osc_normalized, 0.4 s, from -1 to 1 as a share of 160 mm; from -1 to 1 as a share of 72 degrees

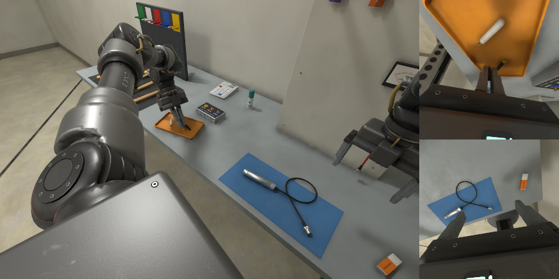R 523 70 193, 0 0 -100, 0 -100 0, 110. L 389 651 36, -1 -57 -82, 100 -1 0, 7. Camera 99 67 544, 44 59 -68, 80 -60 0

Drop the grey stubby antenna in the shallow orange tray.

[0.000, -0.001, 0.000, 0.000, 0.000, 0.000, -1.00, 0.003, -0.002, -0.020, -0.002, 0.001, 0.006, 0.56]
